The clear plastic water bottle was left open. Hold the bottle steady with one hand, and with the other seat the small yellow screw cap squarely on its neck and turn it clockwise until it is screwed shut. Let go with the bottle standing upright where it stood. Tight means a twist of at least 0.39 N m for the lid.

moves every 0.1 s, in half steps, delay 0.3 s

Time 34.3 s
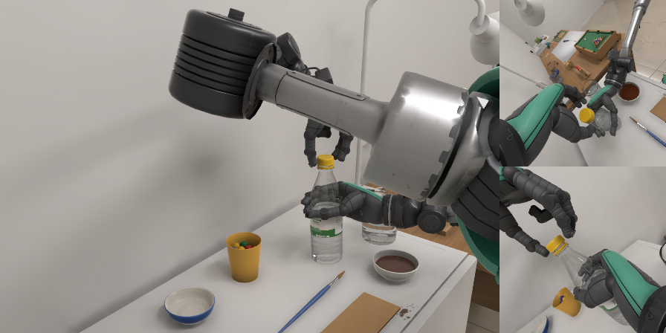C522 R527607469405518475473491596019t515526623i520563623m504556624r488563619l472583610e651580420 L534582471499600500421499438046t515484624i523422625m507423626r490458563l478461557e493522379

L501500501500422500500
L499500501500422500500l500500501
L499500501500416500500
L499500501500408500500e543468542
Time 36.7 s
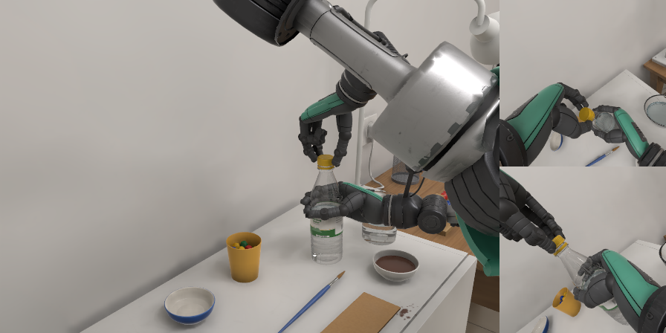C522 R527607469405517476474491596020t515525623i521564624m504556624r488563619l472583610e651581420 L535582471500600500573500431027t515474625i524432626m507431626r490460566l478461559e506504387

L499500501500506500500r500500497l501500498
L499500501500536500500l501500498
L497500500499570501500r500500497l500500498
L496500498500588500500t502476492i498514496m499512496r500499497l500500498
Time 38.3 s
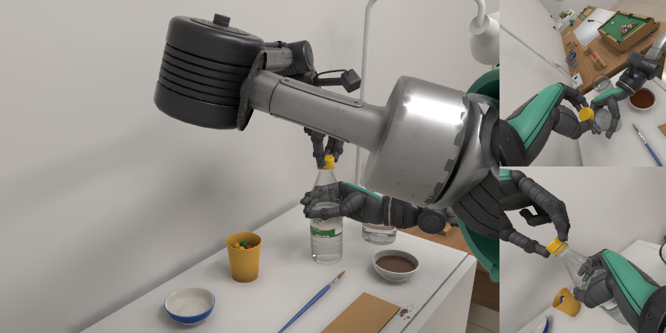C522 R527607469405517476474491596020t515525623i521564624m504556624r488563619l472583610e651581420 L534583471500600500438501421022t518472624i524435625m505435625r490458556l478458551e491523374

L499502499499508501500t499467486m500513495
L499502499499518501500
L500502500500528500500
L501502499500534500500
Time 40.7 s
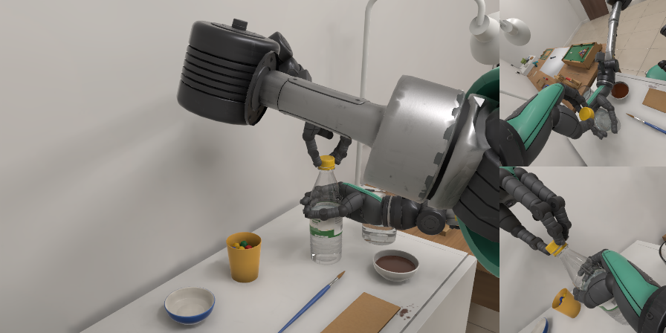C522 R527607469404517477475490596020t516525623i521564624m504555624r488563619l472583610e651583418 L534583471501600501405501469022t520472624i522434625m505436624r490457556l478458551e495525385

L500502497499516501500
Rt498522494i500489496m500495497r501496498 L500502497497524503500
L500502497497520503500
Lt488468486i499517494
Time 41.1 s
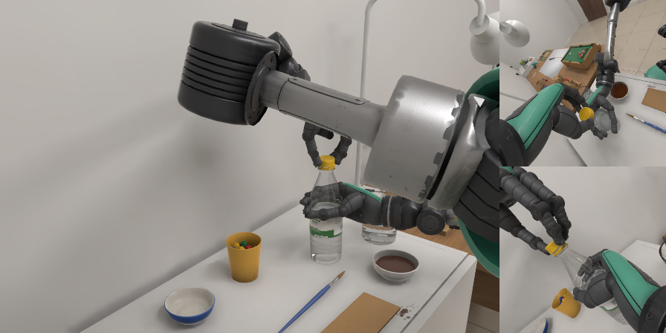C522 R527607469404517477475490596020t516525623i521563624m504555624r488563619l472583610e651583418 L534583470501600501405501470022t520472624i522434625m505436624r490457556l478458551e495526385

hold
hold
L499502499499518501500
L500502500499528501500
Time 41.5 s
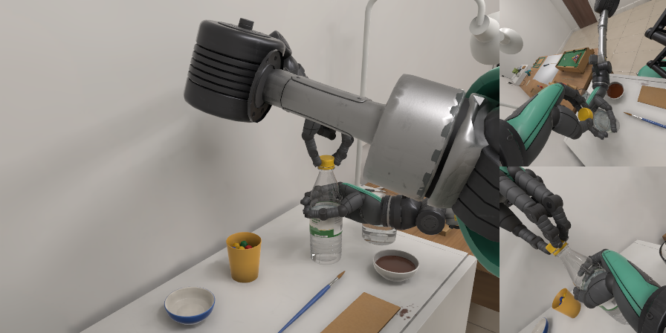C522 R527607469404517477475491596018t516526623i522562623m504555623r488564619l472583610e651582419 L535583470501600500402501480021t519471624i523435625m505434625r490457556l478458551e496526387

L500502500500522500500
Lt488470486i498515495m501516494
hold
Rt498519495i499489498r500496499 Li498511496m501519492
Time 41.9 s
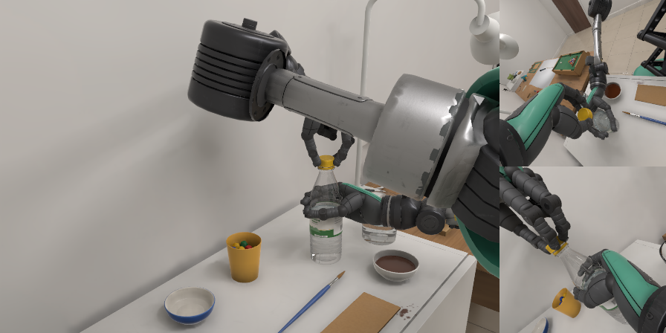C522 R527607469404517477475491596018t516526623i522563623m504555623r488564619l472583610e651582419 L535583470501600500400501490020t519470624i524436625m505433625r490457556l478458551e498526390

Lt497479492i498506498m500515494
L498500504t498493498i499501500m500506498
L498498507500500503500t501501500i500498500m499500500
L498498507500498503500t500502500i500498500m500499500
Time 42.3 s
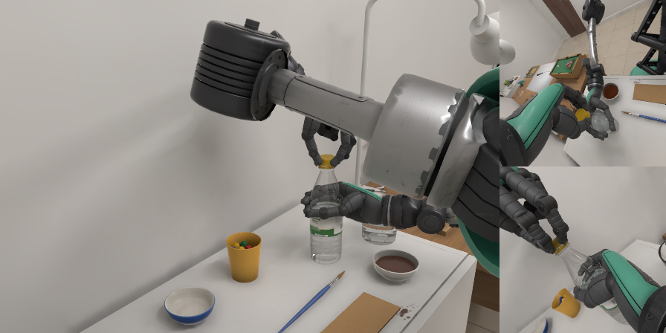C522 R527607470404517476475491596017t516527622i521563623m504555623r488564619l472583610e651581419 L535583470501600500400501493017t515468623i524442623m506431626r490457556l478458551e498526390

L498498507500494503500t499502500i500498500m500499500
L498498507500490500500t498503500i500498500m500499500
L498498507500480500500t498507500i500494500m500496499r500501501l500501501
L497498505501454501500t498512501i500487501m501491499r500500503
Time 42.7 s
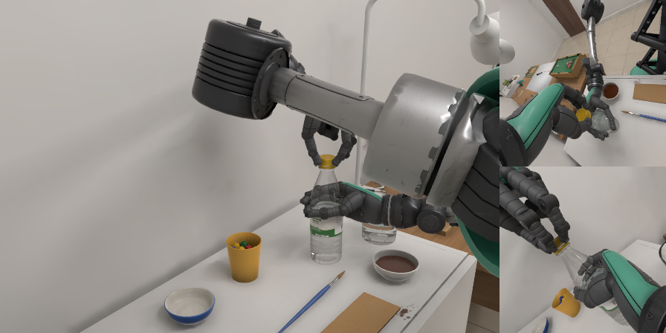C522 R527607469405517476474491596019t516526622i521565624m504556623r488564619l472583610e651580420 L535583470501600500400500492021t518470623i524438624m505429626r490457556l478458551e498526391

L498498504501430501500t499510501i500486501m501491499r500501505l501502505
L499496501501416499500i499488500m501496500r500503505l501501504
L500498500501414499500i499497500m501502500r500502506l501501506e475496442
L500498500500416500500i499501500r500500503
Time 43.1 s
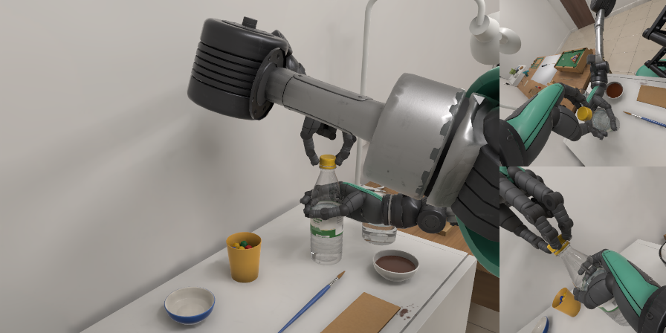C522 R527607469405517475473491596022t515524622i522566624m504556623r488564619l472583610e651580420 L534583471500600499405499468039t515479624i525427625m505423625r490457558l478459552e495525384

L501498501500422500500i500503500r500499503l501501504
Rt500524495i499487497m500494498 L501498501501450499500i500502500m500501500r500500502l500500502
L501500501
hold
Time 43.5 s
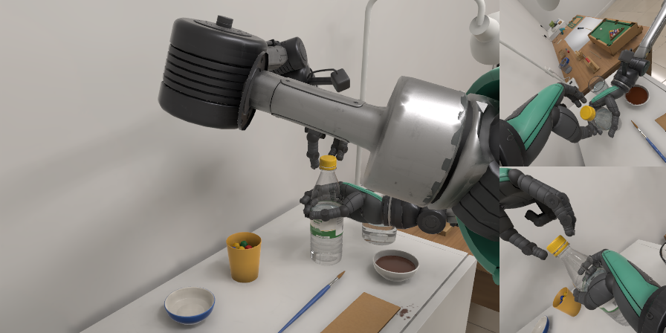C522 R527607469405517475473491596024t514522622i522566624m504556623r488564619l472583610e651581420 L534583471500600499436499423046t515483624i524421625m506422625r490459564l478461557e491523375

hold
L501500499t500498500i500503500m500503500
L502500496t500495500i500505500m500505500
Lm500505500
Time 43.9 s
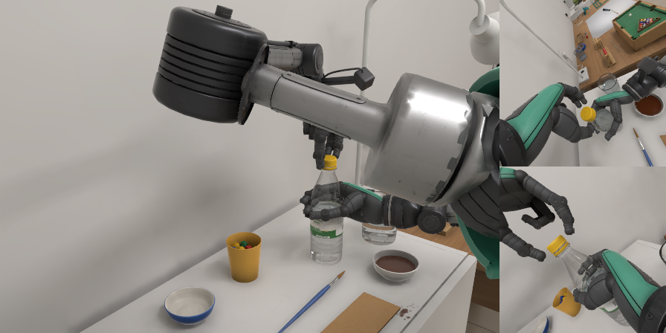C522 R527607469405517475474491596024t514522623i522567624m504557624r488564619l472583610e651581420 L535582471500600500454500411045t515483624i524423625m507423625r490459565l478461559e491521373

Rt501525494r500496498 L500500500t500496500i500505500m500505500
Lt500496500i500505500m500505500
Lt500496500m500505500
Lt500496500i500505500m500505500
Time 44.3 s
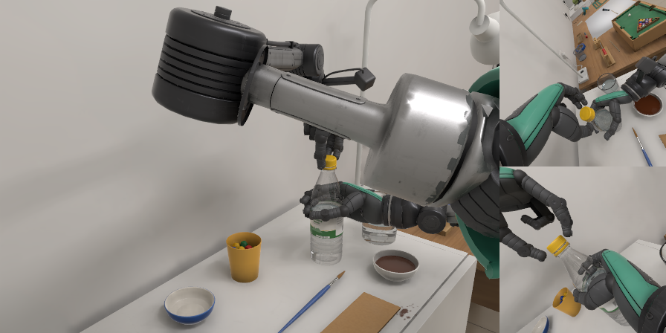C522 R527607469405517475474491596024t514522623i522567624m504557624r488564619l472583610e651581420 L535582471500600500454500411037t515479624i524427625m507427625r490459566l478461559e491521373

Lt500496500i500505500m500505500
Lt500496500i499500500m500501500
Lt501488497i499505498m500505497r500500499l501500499
Rt502524495m501493497r500497499 Lt502475492i498511496m499511495r500500497l501500497
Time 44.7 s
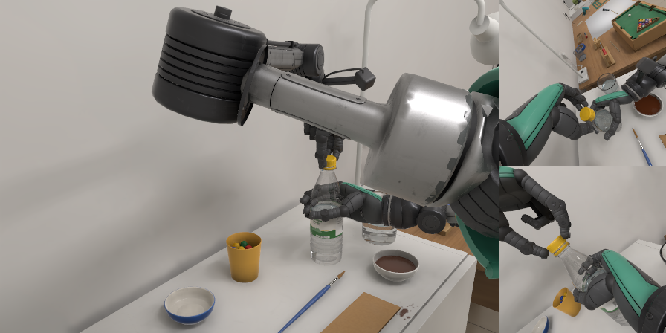C522 R527607469405517475473491596024t515523622i522567624m504557624r488564619l472583610e651581420 L535582471500600500454500411028t515475624i524432625m506433625r490459566l478461559e491521373

Lt504466486i498518494m499517492
Lt504468487r500500497
Lt504468487i498518494m499517493r500500497l501499498
Ll501499498
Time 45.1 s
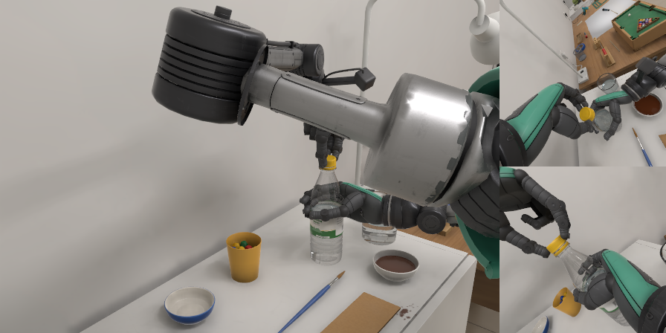C522 R527607469405517475474491596024t515523622i522567624m504557624r488564619l472583610e651581420 L535583471500600500454500411024t515473624i524433625m506434625r490459564l479461558e491521373

Lr500500497l500499498
hold
L500496500r500499497l500500498
hold
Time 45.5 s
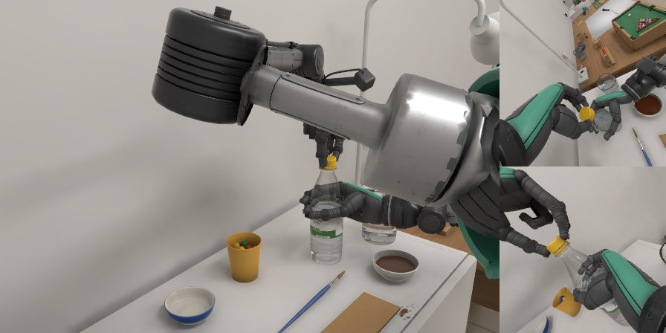C522 R527607469405517475473491596024t515522622i522567624m504556624r488564619l472583610e651581420 L535583471500600500454500411022t515472624i525434625m505435625r490459561l479460555e491521373

Lr500499498l500499498
hold
hold
L500498500500526500500r500499499l500499499
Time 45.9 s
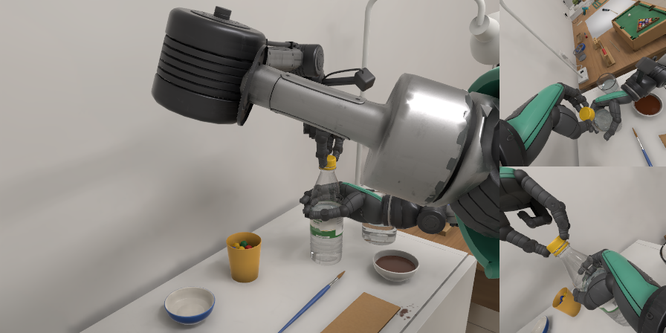C522 R527607469405517475473491596024t515522622i522567624m504556624r488564619l472583610e651581420 L535583471500600500454500411022t515472624i525434625m505435625r490459558l479460553e491521373

L501498499500552500500
L501498499500554500500
L503498497500542500500
L504498496500524500500t496467486i497519494m501513494r499499499
hold
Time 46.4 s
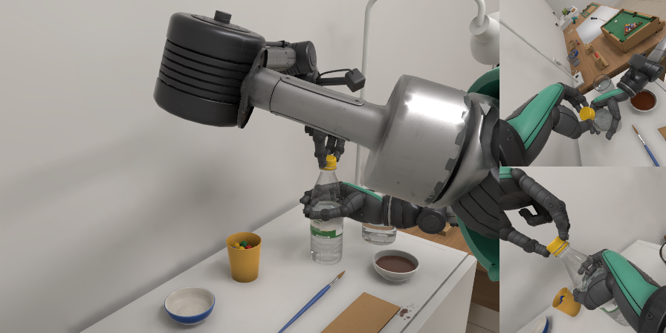C522 R527607469405518476474490596024t515522623i522567624m504556624r488565619l472583610e651581420 L535583471500600500438500421022t518472624i524434625m505436625r490458556l478458551e491523375

Rt503524495i498486497
Lt494468486
Rt503521495i499489497r501495498 L503500497497504500500
L503500497497510500500
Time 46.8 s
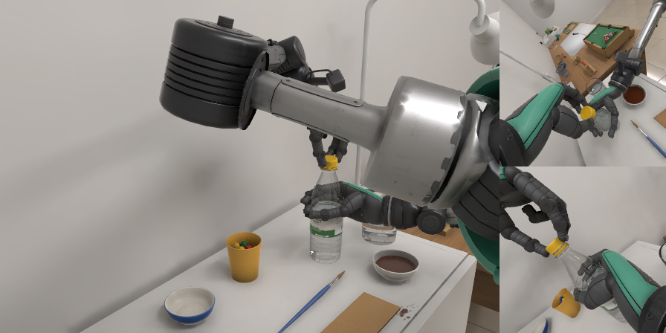C522 R527607469404517476474490596020t515524622i522564624m504556624r488565619l472583610e651582419 L535582471500600501425501434022t521472624i524432625m505438624r490457556l478458551e492524377

L503500497499516501500t493468486
L503500495499526501500
L503500495499534501500t491468486i498521493
L503500495497526500500
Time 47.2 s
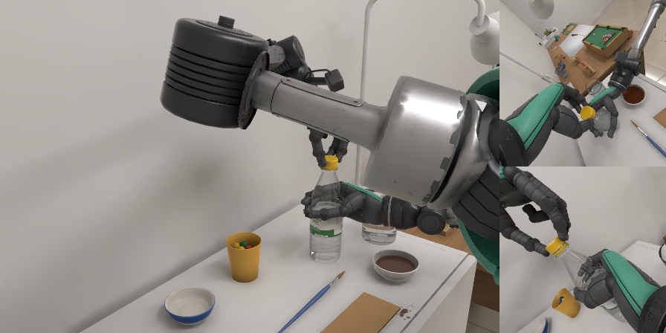C522 R527607469404517477475490596018t516526622i521562623m504555623r489564619l472583610e651582419 L535583471500600501422501437022t521471624i523432625m505437624r489457556l478458551e492524378

hold
Lt492469486m501511495
hold
R501502499 L502500496499504501500
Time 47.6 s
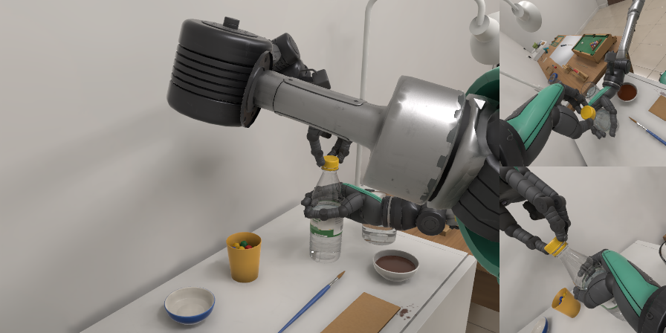C522 R527607469404517477475490596016t516526622i521561623m505553623r489564619l472583610e651582419 L535582471500600501413501451021t519471624i524432626m505438624r489457556l478458551e493525381

L502500493499514501500t491469487
L503500492499524501500
L505500493497518500500
L503502495497508500500t505474490i497524492m500508498
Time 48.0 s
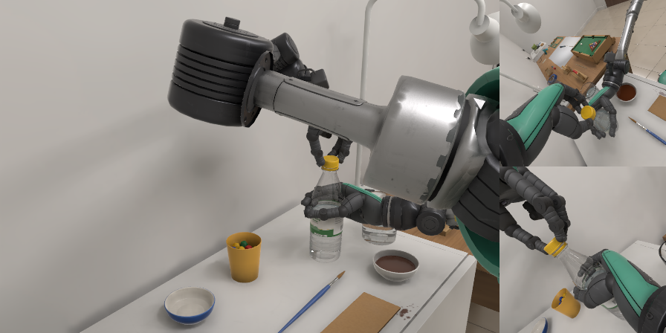C522 R527607469404517477475490596016t516526622i521561623m505553623r489564619l472583610e651582419 L535582471500600501413501452021t519471624i524432626m505438624r489457556l478458551e493525381

Lt514483493i498515495m499509497
Lt513485494m499512496
L497500497m499514494
L497496500499494501500t506499500i500498501m500506497r500501502l501501501
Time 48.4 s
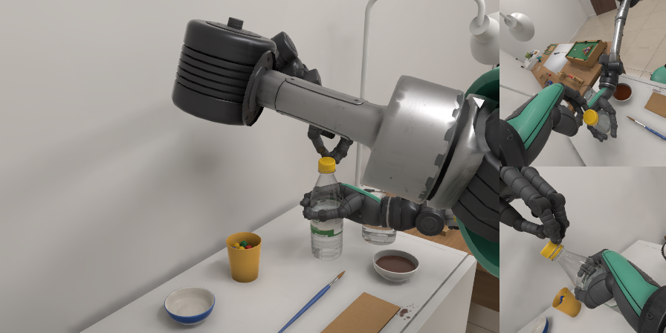C522 R526607469404518476474489596015t514527622i521561623m505553623r489562618l472584610e651582419 L536582470501600501408501461000t505453617i523445622m506443622r489457556l478458551e494525383

L496492501499486501500t504521506i502484503m501490500r500502506l501502505
Rt504518496m500498499 L496486501499476501500t502534507i502475504m501479501r500501506l501503507
L496482501499468501500t502537507i501480503r500502508l500501503
L496482498499462501500t503537505i499485501m500486501r500501505l500500502
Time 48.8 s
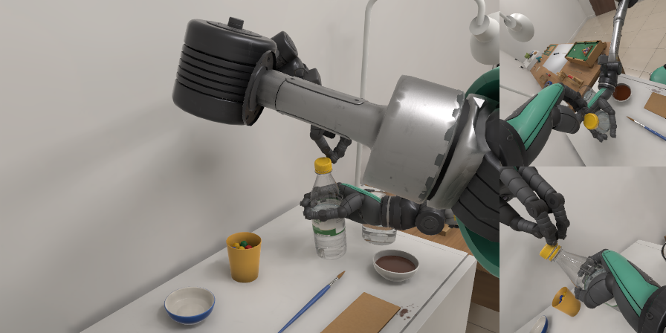C522 R527607469405518476474490596014t514528622i521561623m504553622r489561618l472584609e651581419 L536582470501600500408501460000t511449617i523449622m505443624r490457556l478458551e494525383

Rt503515496i499492498m500499499r499504503l501500500 L499480499500460500500t502519501i499493500m500495500l500500502
Rt502508499i499495499m500501500l501501500 L500484500500462500500t501504500l501501503
Rt501508499r499504503 L500490500500462500500t499496500r500500501
Rt501510499i499493499m500500501r500501501l500501500 L501494499501462501500
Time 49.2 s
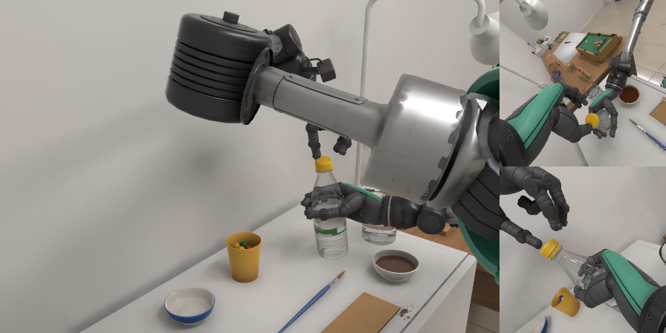C522 R527607469405518476474491596014t516528622i521562623m504553622r489560617l472584609e651581420 L535578470500600500421500439050t515487624i524424625m506421625r490460565l478460557e492522377

Rt501510498i500493499l500502500 L501498499501466501500
Rt501514497i500491498m500498500r500498500 L500500500500480500500t500499500
Rt501512497i500491498m500499499r500499500
Rt501510498i499492498r500499500l500501500 L500500500500498500500
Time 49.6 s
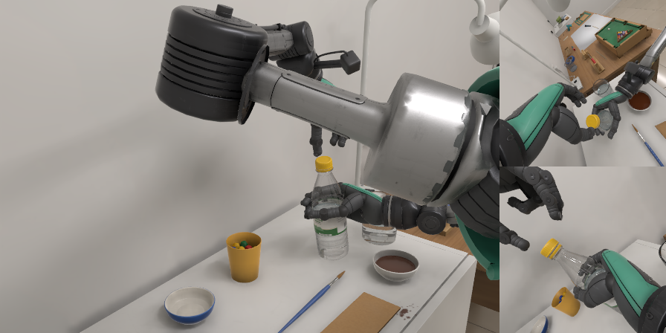C522 R527607469405518475474491596017t516527623i521564624m504554623r488565621l473585609e651581420 L535576470500600500439500421051t515487624i524421625m506421625r490460566l479461559e492521374

Rr500499500
Rt501512498i499491498
Rt501516497i500490498m500499500r500498500
Rt501519495i500488497m500498500r500498500
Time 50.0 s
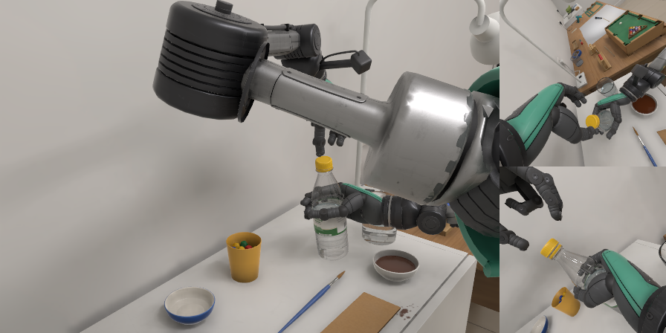C522 R527607469405518475474491596016t516528622i521564624m504554623r488563621l473588609e651581420 L535576470500600500446500416050t515486624i524421625m506421625r490460566l479461559e491520373

Rr500498500
Rt500515496i499489497r500498499 L499502499
Rt500517496i499488497m500498499r500497499
Rl501499500
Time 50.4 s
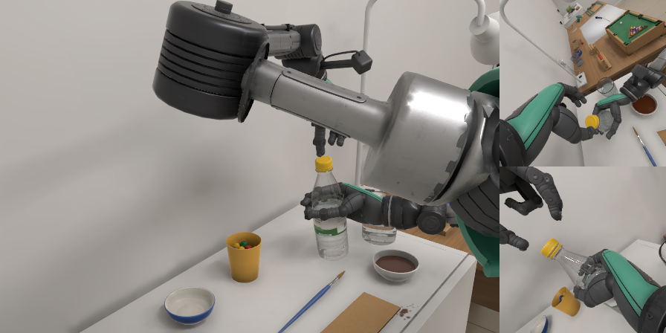C522 R527607469405518475474491596016t516528622i521564624m504554623r488562621l472589609e651581420 L535576470500600500447500416050t515486624i524421625m506421625r490460566l479461559e491520373

Ri500489497r500499500
Rr500499500
R500498500 L501498501
R500496500497500503500 L501498501500496500500
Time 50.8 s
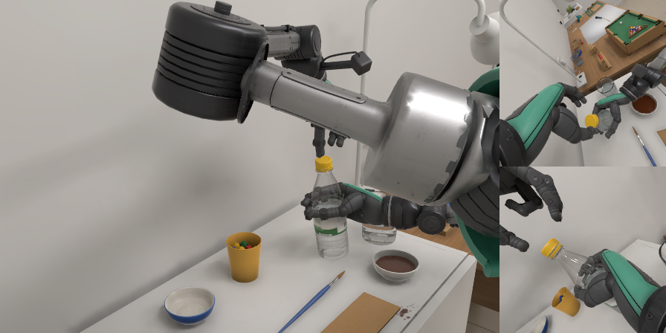C522 R527607469405518475474491596014t516529622i520563623m504554623r488560620l472589609e651581420 L535576470500600500446500416050t515486624i524421625m506421625r490460566l479461559e491520372

R500492500495500507500t501513497i500492499m500499500 L501498504500492500500
R500490500491500511500t500507499i500495500m500501501 L501496504500490500500e500500500
R500490500488500514500t501507499 L503496503500490500500
R501494499488500514500 L504502502500490500500
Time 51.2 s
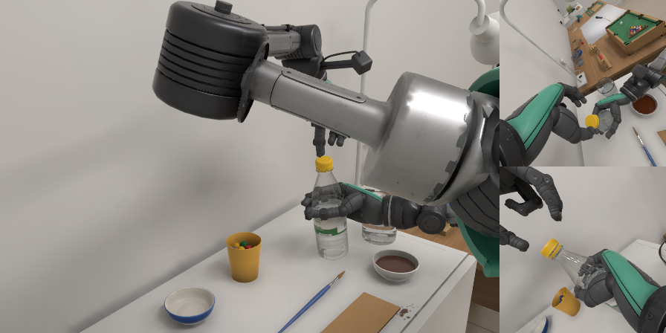C522 R527607469405517475474492596014t515529622i521563623m504554623r488560620l473588609e651581420 L535576470500600500447500415050t515486624i524421625m506421625r490460566l479461559e491520372

R501498499491500511500i499492498 L505504503500492500500
R500502500494500508500 L503510503500494500500
R500504500 L501516501500496500500
R500506500i500493499l499500500 L501520499
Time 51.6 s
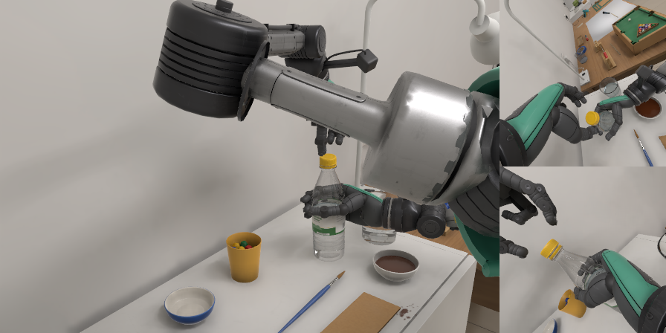C522 R527606469404506474474497597018t515526623i521565624m504555624r488560621l473588609e650580420 L536576471500600500454500411050t515486624i524421625m506421625r490460566l479461559e492519373

R500506500 L501522499
Rt501512498 L500524500
Rt501516496i500489497m500499499 L500520500
Rt501519495i500487496m500498499r500498499
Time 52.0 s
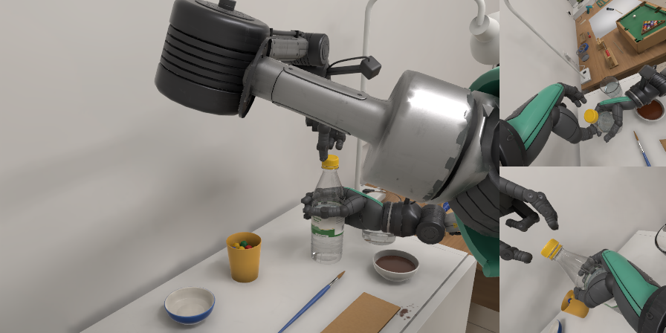C522 R528606469403502474474499597018t515526623i520564624m504555624r488560620l473588609e649580420 L536579472500600500457500410050t515486624i524421625m506421625r490460566l479461559e492519374

Rt501520495l500499500
hold
Rt501517496i499490498r500498499
hold
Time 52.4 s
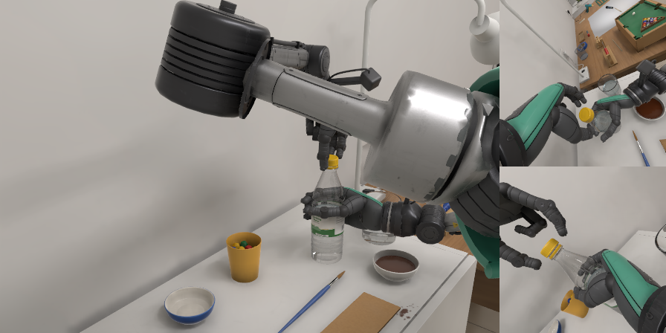C522 R527606469403502474474499597015t516528622i521563623m504554623r488560620l472589609e649580420 L536583472500600500457500410050t515486624i524421625m506421625r490460566l479461559e492520374

Lt500497500i500503500m500503500
Lt500495500i500505500m500505500
Li500505500m500505500
L500498500t500496500i500505500m500505500
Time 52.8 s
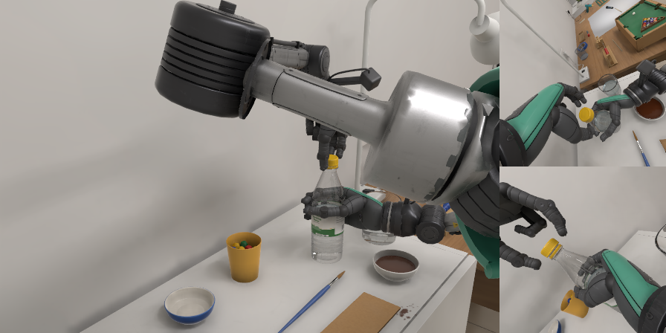C522 R527606469403502474474499597015t516529622i521564624m504554623r488559620l472588609e649580420 L536583472500600500457500410050t515486624i524421625m506421625r490460566l479461559e492520374

Lt500496500i500505500m500505500
Lt500496500i500505500m500505500
Lt500496500i500505500m500505500
Lt500496500i500505500m500505500
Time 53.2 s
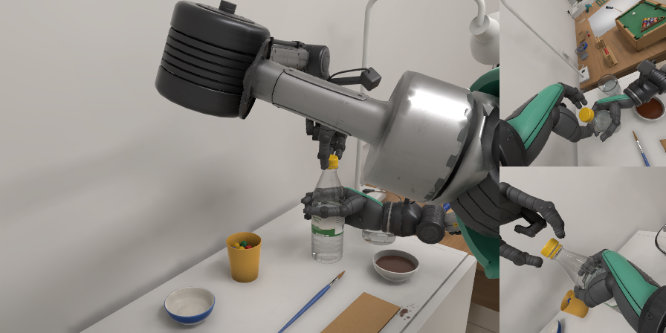C522 R528606469403502474474498597015t516529622i520564624m504554623r488559620l472588609e649580420 L536583472500600500457500410039t515481624i524427625m506427625r490460566l479461559e492520374

Lt500496500i500505500m500505500
Rt500516496i500488497l501500500 Lt500496500i500505500m500505500
Lt500499500i500501500m500501500
Lt501487497i499506498m500506497r500500498l500500499
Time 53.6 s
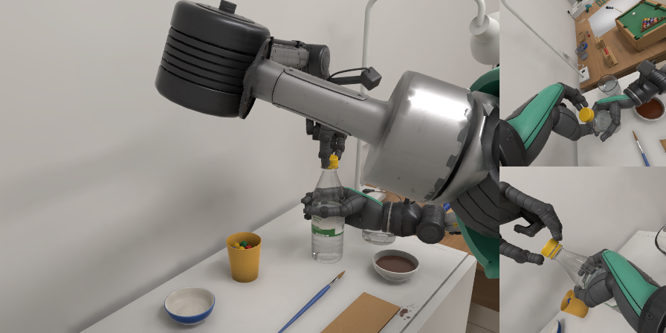C522 R527606469403502474474498597015t516529622i520564624m504554623r488559620l472588609e649580420 L536583472500600500457500410028t515476624i524433626m506433625r490460566l479461559e492520374

Lt502473492i498512496m500511495r500500497l500500497
Lt504465486i498517494m499516493l501500497
L500500500r500500497l501499497
L500500500500504500500t504466486i497518493m499517492r500500497l501499497
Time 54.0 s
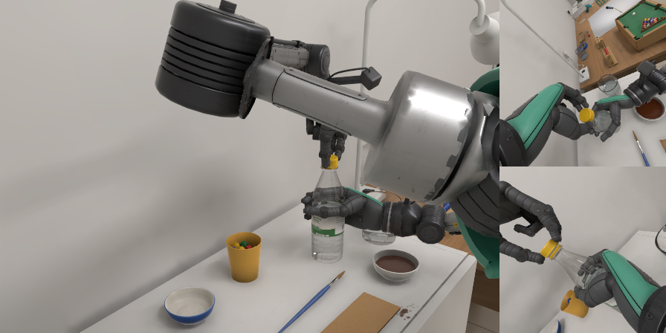C522 R527606469403502474474498597015t515529622i521563624m504554623r488559620l473588609e649580420 L536583472500600500457500410025t515475624i524435625m506435625r490460566l479461559e492520374

L500500500500530500500
L499500499500556500500r500500497l500500498
L499500499500556500500m501517493r500499497l500500498
L501500499500544500500
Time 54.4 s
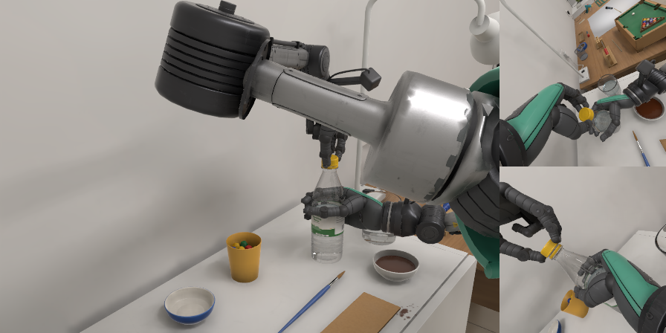C522 R527606469403502474474499597015t516529622i521563624m504554623r488559620l473588609e649580420 L536583472500600500456500410022t515473624i525435625m505435625r490460562l479460555e492520374

L503500497500526500500t496467486i498520493m501514494r500499497l500499498
Ri499490498
R501506499 Lt491467486r500499498
hold
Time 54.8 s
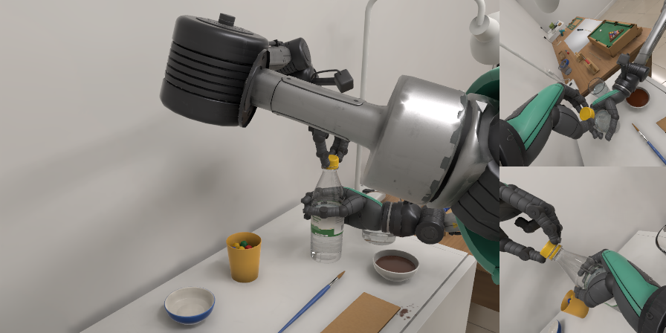C522 R527606469403502475475498597015t515529622i521563624m504554623r488560620l473588609e649580419 L536583472500600500427500432021t523473624i523435625m506438624r490459559l479460553e492524378

L501500499499502501500t490467486r500499499l500499499
L503500497499506501500
Rt502516496m501500500l499501500 L503500495499508501500
Lt489466486m499512495r499499499
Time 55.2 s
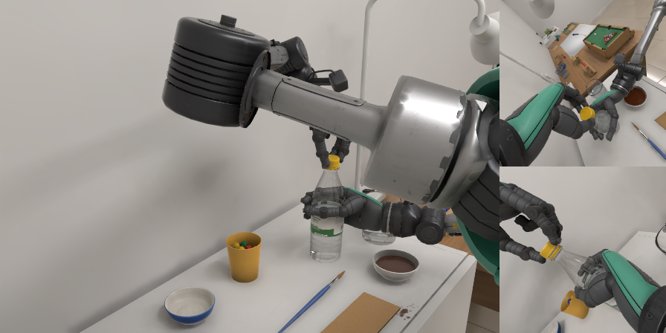C522 R527606469403502475475498597015t515529622i521563624m504554623r488560620l473588609e649581419 L536583471501600500424501434021t523473624i524435625m506438624r490459557l478459552e492524378

L503500497500504500500
L501500499
Lt489467485r500499500
L500500497499504501500
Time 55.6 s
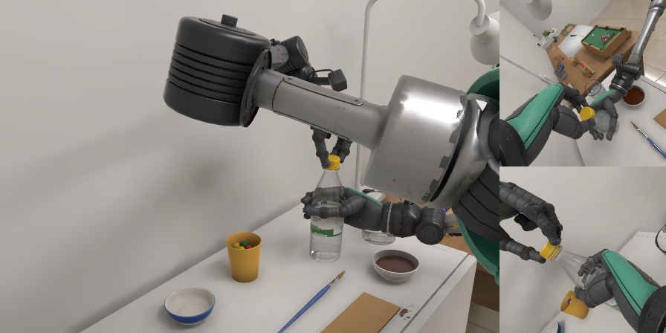C522 R527606469403502475475497597015t515528622i521563624m505554624r488560620l472589609e649581419 L537583471500600500423500437021t522473624i524435625m506438624r490458556l478458551e492524379

L502500496499514501500t488467485m501513494
L503500497500524500500
L503500497500518500500
Rm499500501 Lt486467485
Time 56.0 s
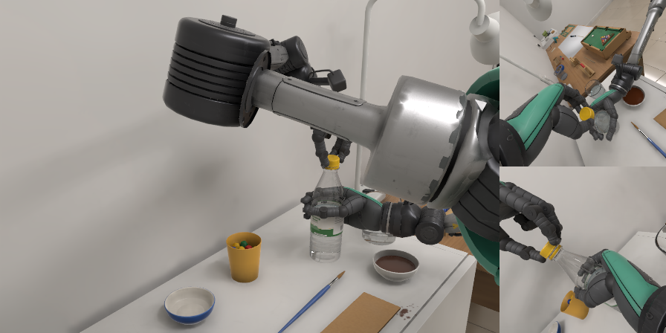C522 R527606469403502476475498597015t515528622i521563624m505554624r488560620l472589609e649581419 L536583471500600500422500437021t521473624i523434625m504438625r490457556l478458551e492524379

hold
hold
L502500496499510501500
L502500496499514501500
